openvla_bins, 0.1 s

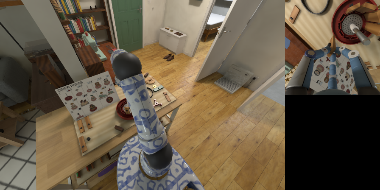R -158 -71 866, -3 49 87, -57 71 -41, 10, tips 0 -13 147, 11 7 146, -10 7 147. Base. Camera 853, 0 -66 -76

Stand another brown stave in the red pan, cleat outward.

149 128 132 116 125 134 0 128 128 128 128 128 128 128 128 128 128 128 128
